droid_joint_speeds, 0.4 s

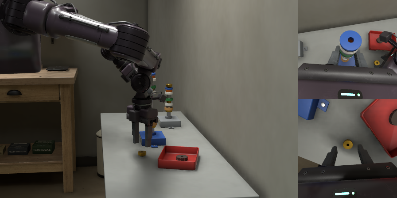R joints 73 36 -94 94 -76 -15 -52, 454 -142 51, 0 0 -100, 33 -94 0, 52. L joints 91 37 -104 112 -39 -31 -62, 548 2 206, 59 -38 -71, -55 -84 0, 34. Torso joints 800. Base. Camera -101 -1484 467, 39 90 -18, 92 -40 0

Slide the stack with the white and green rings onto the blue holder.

[0.00, 0.00, 0.00, -0.01, 0.00, 0.00, 0.00, 0.53, -0.06, -0.01, -0.04, -0.04, 0.09, -0.03, -0.08, 1.00, 0.000, 0.000, 0.000, 0.000]
